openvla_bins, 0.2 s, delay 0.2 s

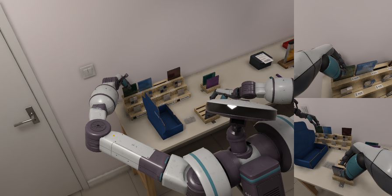R 413 51 1712, -41 77 49, -42 -64 65, 16, tips 21 40 153, 29 76 155, 6 76 154. L -125 -77 1840, 54 41 73, 43 62 -66, 2, tips 23 -48 153, 30 -71 154, 6 -71 154. Base. Camera 1361, -11 -73 -67

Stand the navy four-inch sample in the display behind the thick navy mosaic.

129 132 133 128 128 128 34 128 128 128 128 128 128 128 128 128 128 128 128 128 128 128 0 128 128 128 128 128 128 128 128 128 128 128 128
